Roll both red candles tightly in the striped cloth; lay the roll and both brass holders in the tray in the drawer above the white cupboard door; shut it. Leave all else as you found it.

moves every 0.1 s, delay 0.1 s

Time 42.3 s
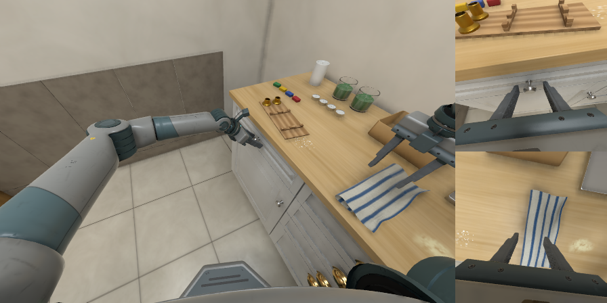C549 R614599315500600500544500410068e665551250 L536642393565571529541500409065e421577330 E494549

L499498499500500500460
L499498499500500500460
L501498496500500500490
L501498496500500500490
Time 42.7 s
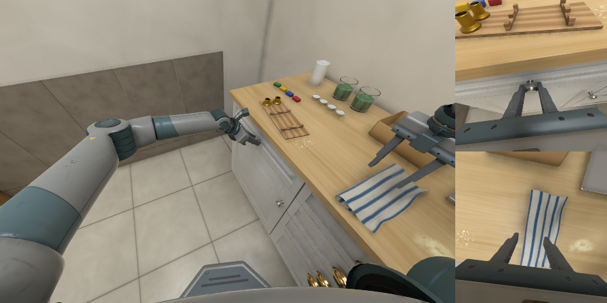C549 R614599315500600500544500410068e665551250 L536642393564571529541500409034e421577329 E494549

L501498496500500500490
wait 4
R500510497500501500500 L493498493e493497499
R501522495 L484498489e485497498
R501531494 L471498483e470497494
R499530494 L459498477e458497490
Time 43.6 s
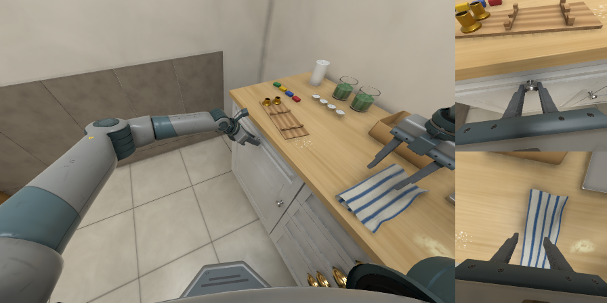C549 R614604314500600500543500410068e665553247 L534642392565570530542500409034e417576328 E494549

R498525496 L447499471e449498486
R498519497500500499491 L442499469e445497482
R499512499 L442499470e444497478
R500506499500500500489 L442499470e444496475
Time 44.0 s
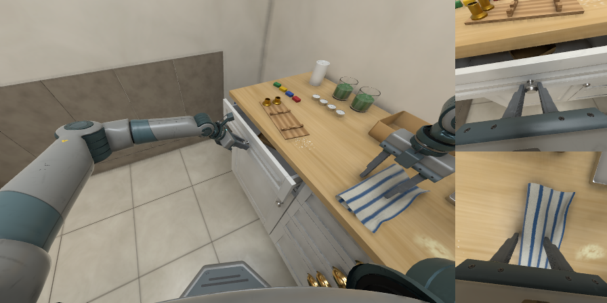C549 R614613314500600500543500410059e666554246 L517642385565570530542501409034e398576323 E494549

R500501499 L441499470e446495473
R500499498501500500490 L440499469e447494470
L440499469e448493467
L440499469e451492465
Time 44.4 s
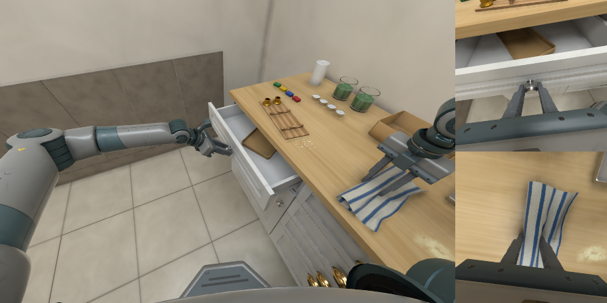C549 R614614314500600500543500410043e666554246 L496642375565570530541501409034e378574312 E494549

R499499499500500500500 L441499469e453491463
L441499470
L441499470
L440499469
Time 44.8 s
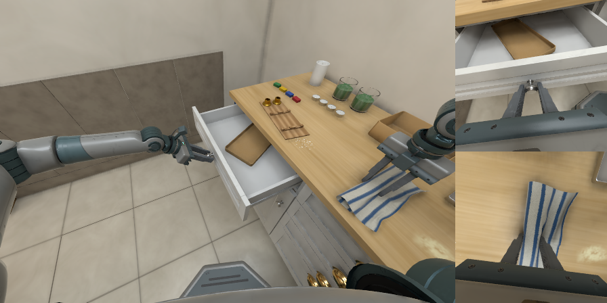C549 R615614314500600500543500410043e666554246 L476642366565570530541501409034e362571298 E494549

L440499469
R499498499 L440499469
R499493499 L440499470e467490451
R500486499 L441499470e470489451
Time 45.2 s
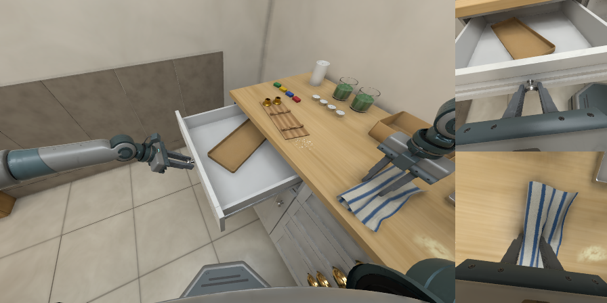C549 R615614314500600500543500410043e666554246 L455642357565570530541501409034e349568281 E494549

R500477498 L446499472e475489455
R500470498 L453499476
R499464498 L464499480
R500461499 L473499484
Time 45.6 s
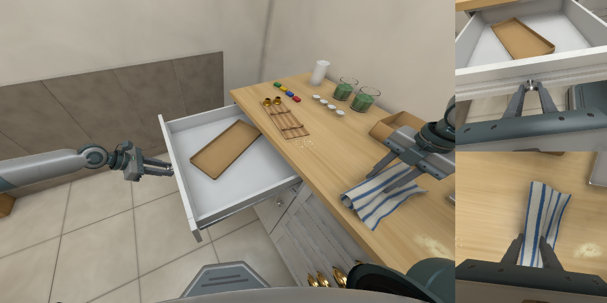C549 R615606314500600500543500410043e666553248 L437642349565570529541500409034e341565267 E494549

R500459499 L484499489
R500461499 L492499493
R500472498
hold
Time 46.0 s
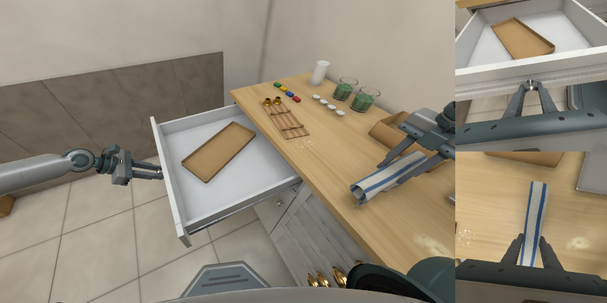C549 R615593314500600500543500410043e666550251 L432642347565570529541501409034e340565263 E494549

R500495498
hold
hold
hold
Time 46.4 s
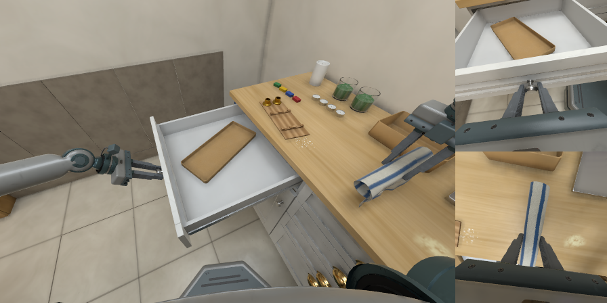C549 R615591314500600500543500410043e666550251 L432642346565570529541501409034e340565263 E494549

hold
hold
hold
hold
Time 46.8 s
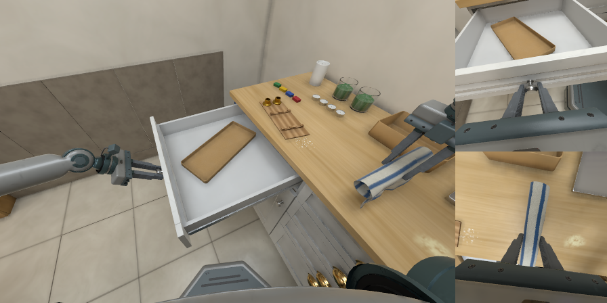C549 R615591314500600500543500410043e666550251 L432642347564570530541501409034e340564263 E494549

hold
hold
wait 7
R488499505500499500500
R475499513500498500500
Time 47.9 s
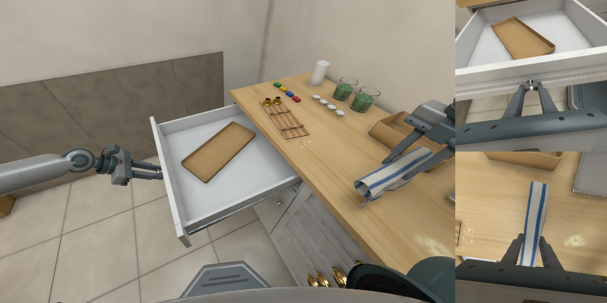C549 R614591314500600500543500410043e666549252 L431642347564571530541501409034e340564263 E494549

R462499521500496500500
R454499525500495500500e488469550
R448500528501495500500e483465556
R445500531501495500500e477460560
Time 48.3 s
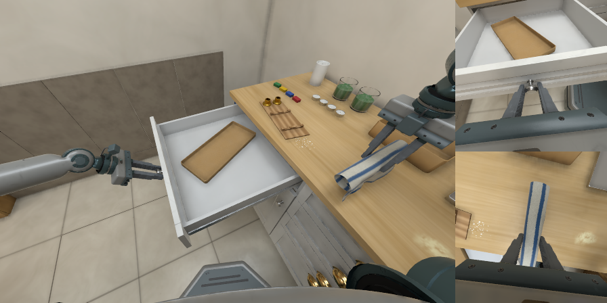C549 R599591323501600499548499412043e662539268 L432642346564571530541501409034e340564263 E494549

R443500532501495501500
R442499532501494501500
R441499532501494501500
R441500532501494501500
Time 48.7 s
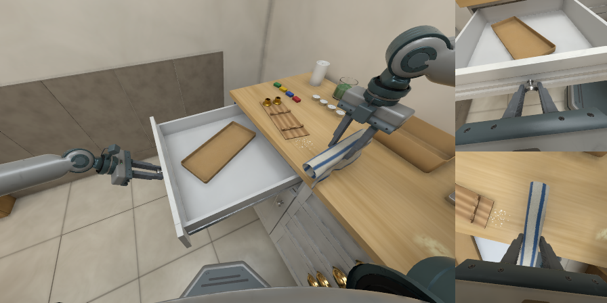C549 R580592335501600500553499415043e651527290 L432642346564571530541501409034e340564263 E494549

R441500532500495501500e455477558
R442500532500495501500e453480554
R442499533501495501500e450482551
R442500533501494501500e448487548
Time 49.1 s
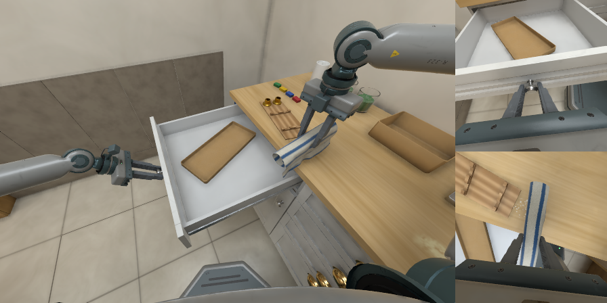C549 R560592346501600499558499419043e636520309 L432642346564571530541501409034e340564263 E494549

R442500533501494501500
R442500532501494501500
R442499532501495500500
R443499532501495500500
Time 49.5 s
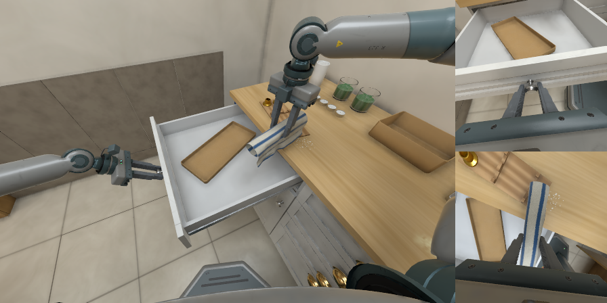C549 R539593358500600499564499423043e617517324 L432642346564571530541501409034e340564263 E494549

R443500533501495500500e441499533
R443500533501494501500e440500529
R443500533501494501500
R443500532501494501500
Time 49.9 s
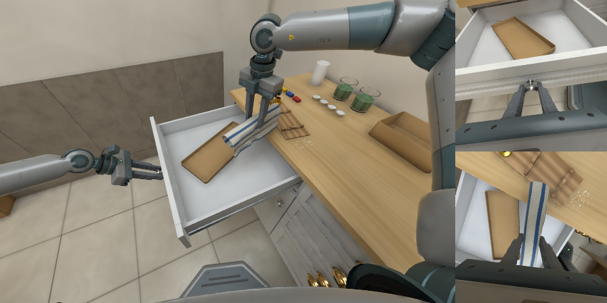C549 R519593370501600499569499428043e596517335 L432642346564571530541501409034e340564262 E494549

R443499533501495501500
R443499533501495500500
R444499533501495500500
R444500532502494500500
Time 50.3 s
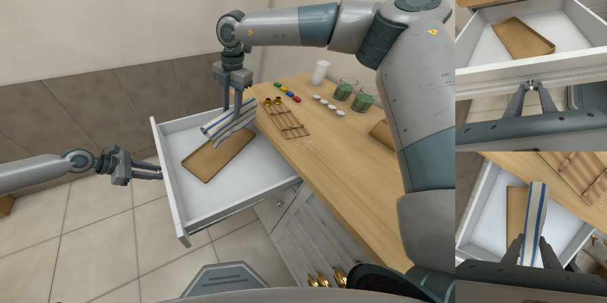C549 R499593381501600499573499432043e573520341 L432642346564571530541501409034e340564262 E494549

R444500533502495501500
R445501533501496501500
R447507532501497501500
R450515530
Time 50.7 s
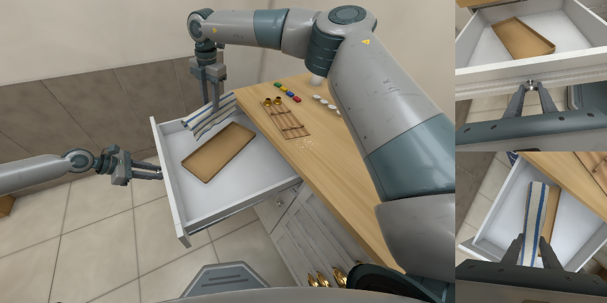C549 R479595393500600499577499436043e548525343 L432642346564571530541501409034e340564262 E494549

R460530524
R471544518
R484557511
R494563505
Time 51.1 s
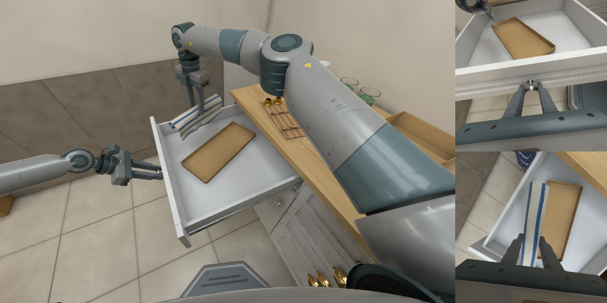C549 R467608400500600499578500437043e529537341 L432642346564570530541501409034e341564262 E494549

R502565500
R506564496
R513556490e512528505
R518547484
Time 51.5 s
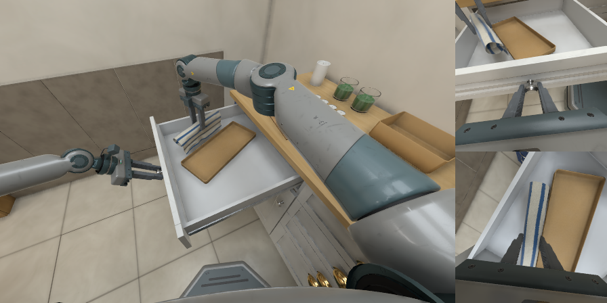C549 R467631400500600500577500437043e530550342 L432642346564570530541501409034e340564262 E494549

R524530480
R527516477
R527505478
R525500479
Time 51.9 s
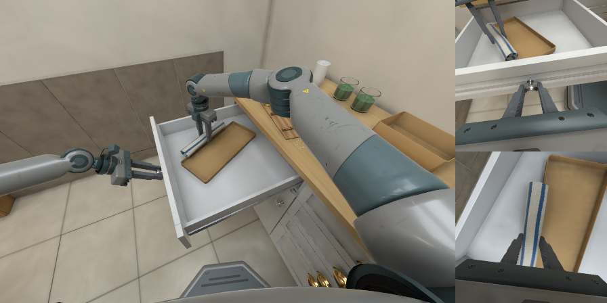C549 R476640393500600501577501437043e544550345 L432642346564570530541501409034e340564262 E494549

R523499480
R522499481
R521502482
R521505483
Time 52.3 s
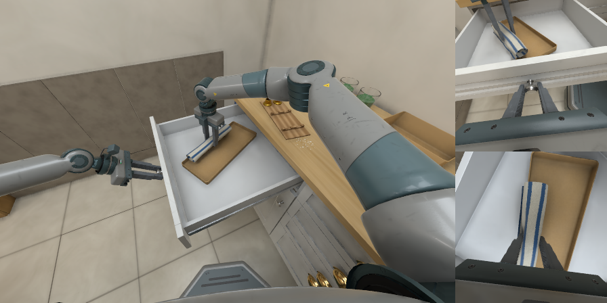C549 R483640387500600501577501437043e555547346 L432642346564570530541501409034e340564262 E494549

R520507484
R519507484
R519507484
R520508483
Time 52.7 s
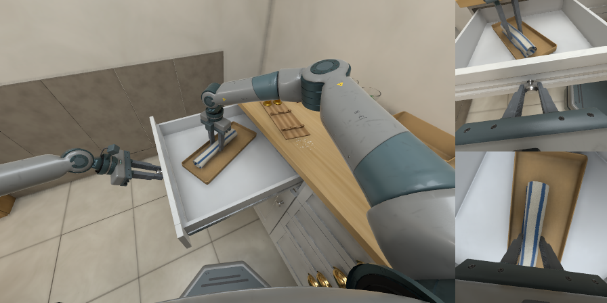C549 R490643382500600500577500437043e562547346 L432642346564570530541501409034e340564262 E494549

R519508483
R519508484500500500511
R513505488
R508502494
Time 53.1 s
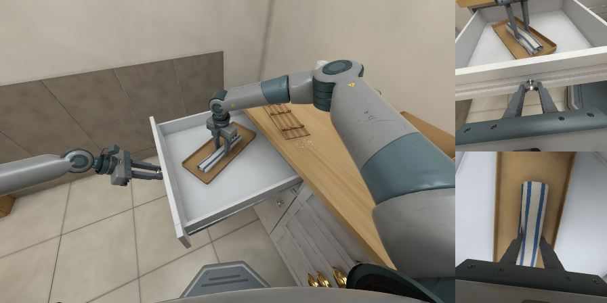C549 R496647377500600501577501437054e569547346 L432642346564571530541501409034e340564262 E494549

hold
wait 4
R502499498
hold
hold
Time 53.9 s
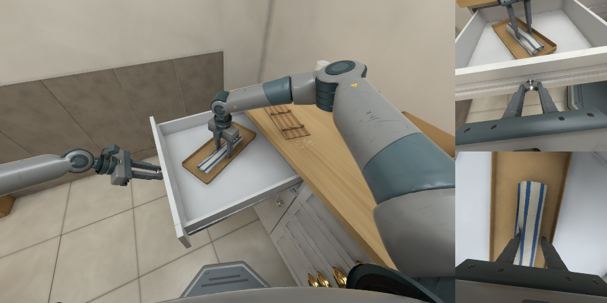C549 R496647376500600500577500437054e570548346 L432642346564570530541501409034e340564262 E494549

R502499499
hold
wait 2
R501482499
R503465500500501500500
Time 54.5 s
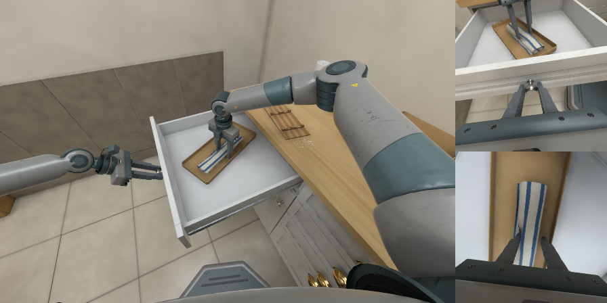C549 R496646376500600500577500437054e570547346 L432642346564570530541501409034e340564262 E494549

R507447505500502500500
R512441510500504500497e510465496
R519440517500505500500
R525443523500506500497
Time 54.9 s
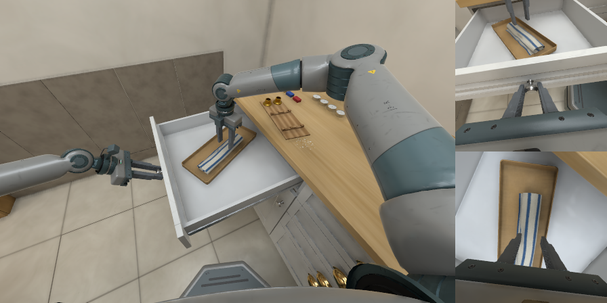C549 R500627380500600501575500434051e574536345 L432642346564571530542501409034e340564262 E494549

R531447528500507500500
R534450531500508500497
R536453533500508500500
R538457535500507500500
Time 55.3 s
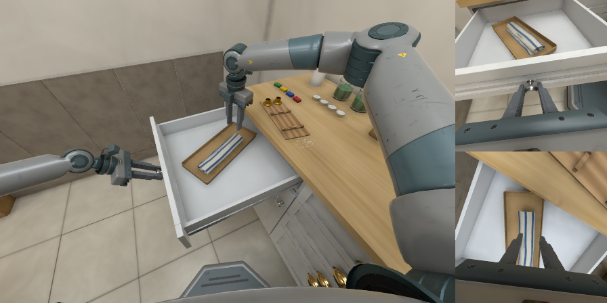C549 R510610390500600500569501427046e580528342 L432642346564571530542501409034e340564262 E494549

R541464538500507499500
R544471541500507499500
R546480543500508500500
R548487544500508500500
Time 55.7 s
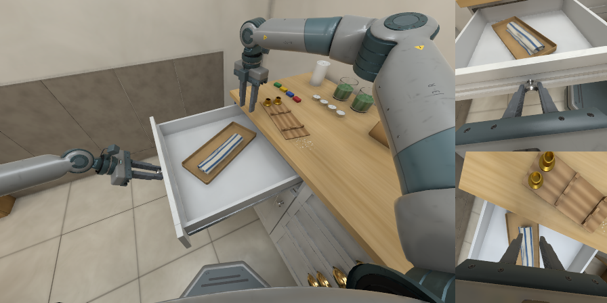C549 R525599405500600500562500422046e583526341 L432642346564571530542501409034e340564262 E494549

R549492545501508500500
R548494544501507499500
R543495539501505499500
R537496533501504499500
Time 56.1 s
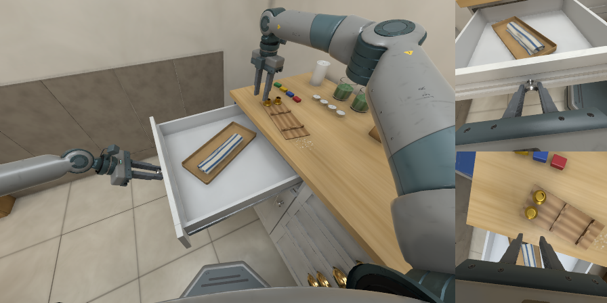C549 R541597420499600499555500417046e578529343 L432642346564571530542501409034e340564262 E494549

R530496528501503499500
R522497519
R512498510
R506499502
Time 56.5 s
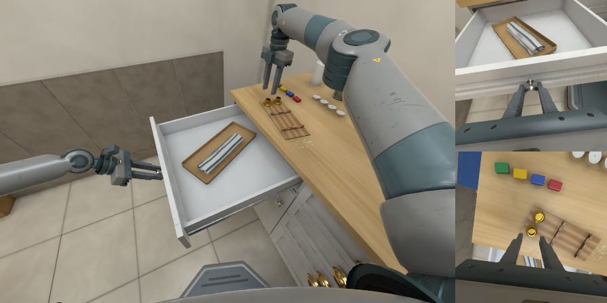C549 R550596429500600499553500415046e567533345 L432642346564571530542501409034e340564262 E494549

hold
hold
hold
hold
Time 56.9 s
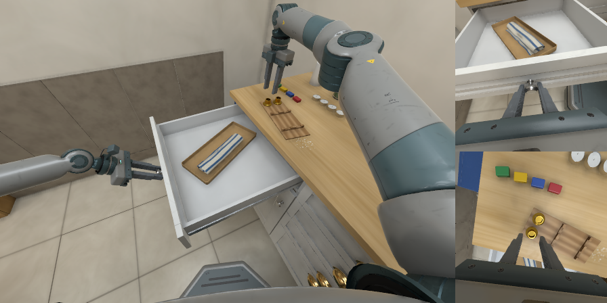C549 R550596429500600500553500415046e567533345 L432642346564571530542501409034e340564262 E494549

hold
hold
R501499495
hold
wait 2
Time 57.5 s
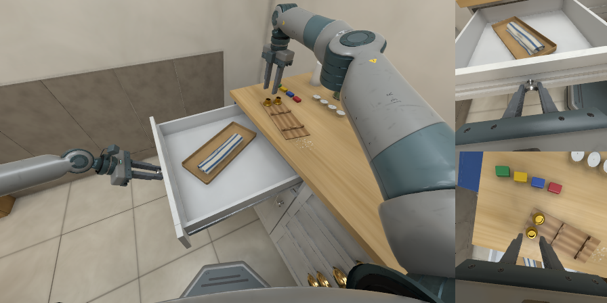C549 R550596429500600500553500415046e568533345 L432642346564571530542501409034e340564262 E494549

hold
R500510495
R500522493
R500531493
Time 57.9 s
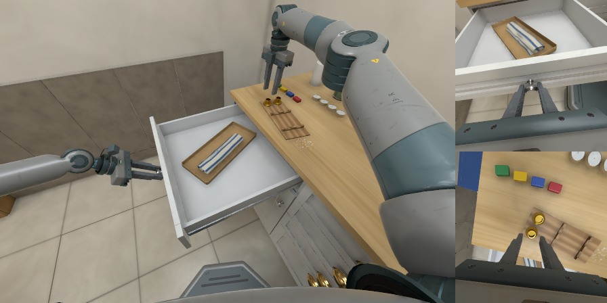C549 R549599428501600500553500415046e571534345 L432642346564570530541501409034e340564262 E494549

R501531494
R500526496
R501520497
R501512497
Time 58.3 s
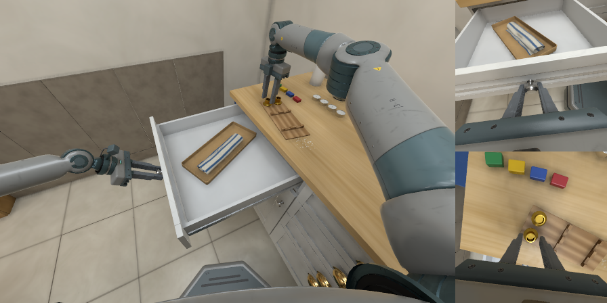C549 R549609427500600500553500415046e574538345 L432642346564571530542501409034e340564262 E494549

hold
hold
R501498498500500500460
R501498498500500500460
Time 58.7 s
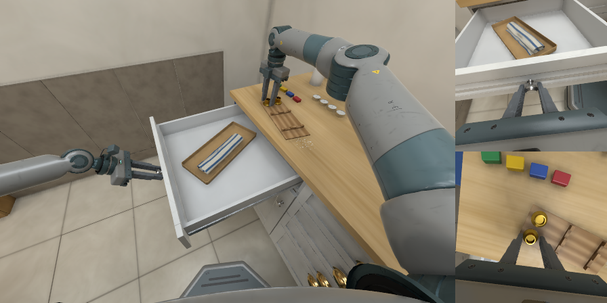C549 R549610427500600500553500415034e574539345 L432642346564571530542501409034e340564262 E494549

R501499498500500500466
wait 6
R502499498
hold
hold
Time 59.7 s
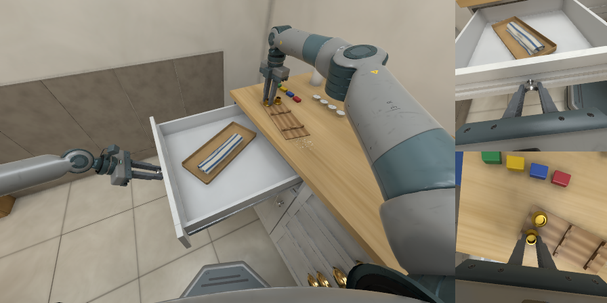C549 R549610427501600500553499415026e573539345 L432642346564571530542501409034e340564262 E494549

hold
R499485497
R495471495
R481463489501501501500
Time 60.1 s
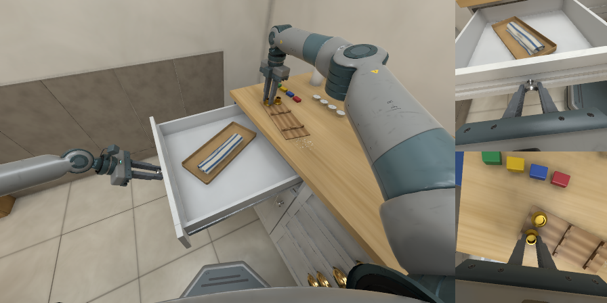C549 R549607427500600500553500415026e573537345 L432642346564571530542501409034e340564262 E494549

R466467481500502500500e494478497
R454480476500503500500e492482498
R447491474500503500500e486488500
R444499473500503501500e485494501
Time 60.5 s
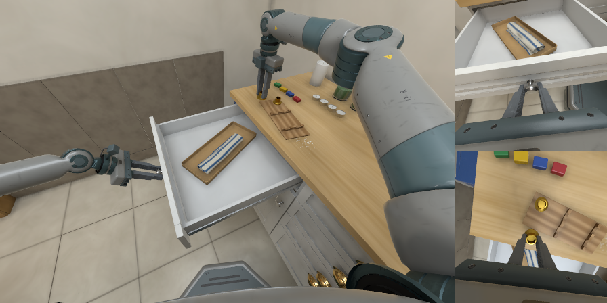C549 R535598421501600500550500414026e573530344 L432642346564571530542501409034e340564262 E494549

R444502473500504501500e482497501
R446509474500504501500e479501502
R448518475
R455530478500503500500
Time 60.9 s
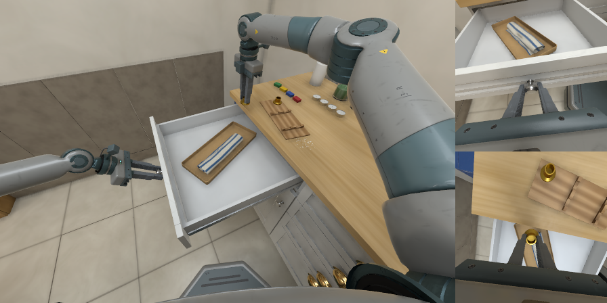C549 R515601412501600500547500412026e568528344 L432642346564571530542501409034e340564262 E494549

R462540481500503501500
R469548484500504501500
R474552486500504501500
R478555489
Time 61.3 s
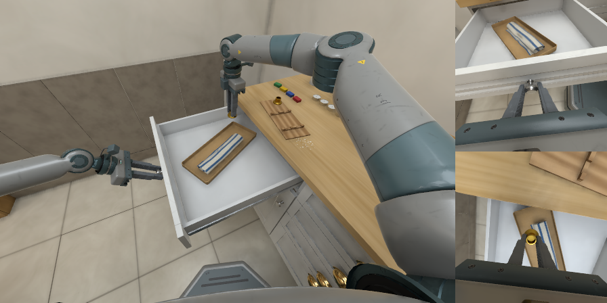C549 R503617407500600500543500410026e562536346 L432642346564571530542501409034e340564262 E494549

R482556490500502500500
R488556493
R494552495
R498541497
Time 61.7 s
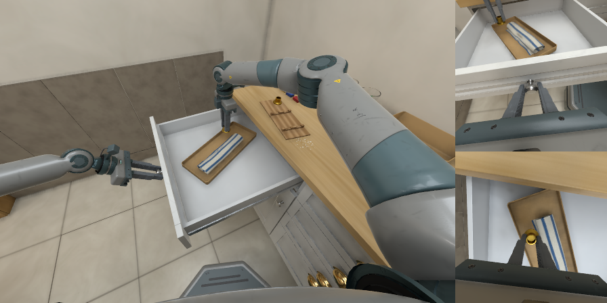C549 R498637405501600500541499409026e557548346 L432642346564571530541501409034e340564262 E494549

R501529498501500501512
R501515499
hold
R501501499500500500500
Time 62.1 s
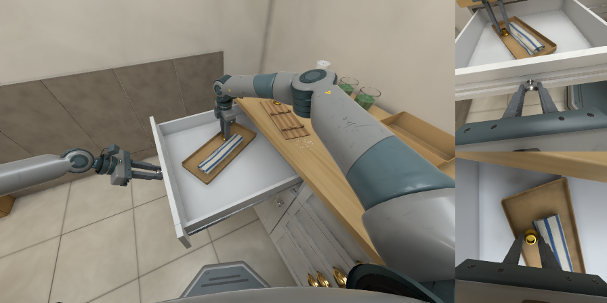C549 R497645404500600500541500409038e556553346 L432642346564571530542501409034e340564262 E494549

hold
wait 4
R501498499
R500497499
hold
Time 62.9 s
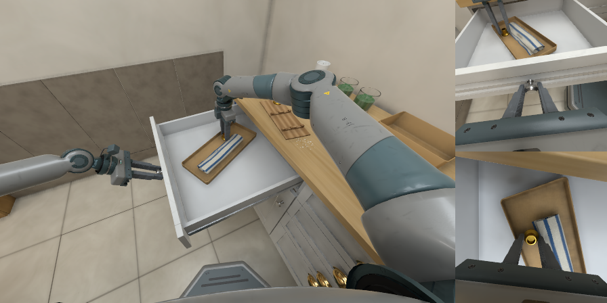C549 R497645405500600500541500409038e555553346 L432642346564571530542501409034e340564262 E494549

hold
R501499499
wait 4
R501482499
R502464499
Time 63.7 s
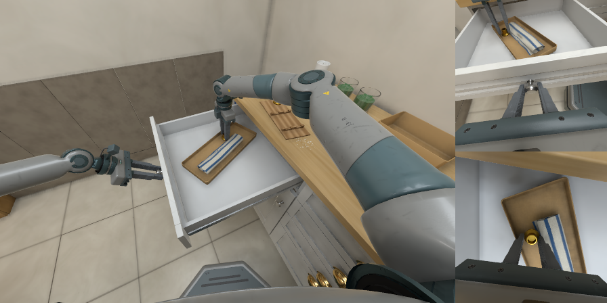C549 R497645405500600500541500409038e555553346 L432642346564571530542501409034e340564262 E494549

R506446501501500499500e504467500
R512439502501500498503
R518436505501500498500
R523437508501500497500
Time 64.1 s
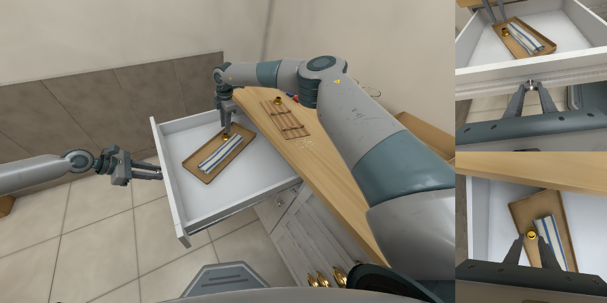C549 R499628406502600501541500409038e559540346 L432642346564571530542501409034e340564262 E494549

R529440510501500497500
R535444513501500496505
R543451516501500496500
R549459518502500496500
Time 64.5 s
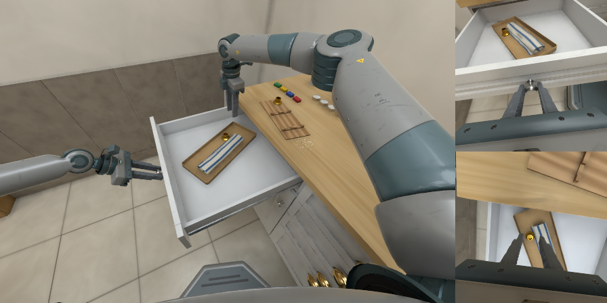C549 R509608410505600502541500409043e564529345 L432642346564571530542501409034e340564262 E494549

R556472521502500496500
R560482523502500497500
R563490525501500496500
R563492525502500496500
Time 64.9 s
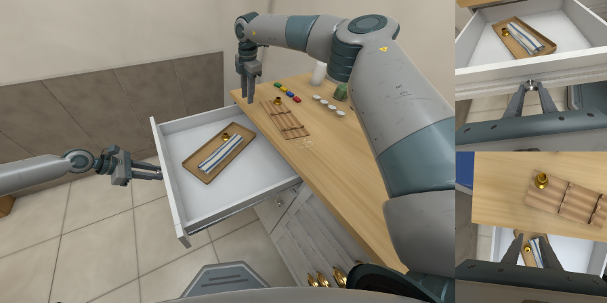C549 R528598418509599504541500409043e571527344 L432642346564571530542501409034e340564262 E494549

R563494524502500496500
R564494524502500496500
R562494523502500497500
R557495521
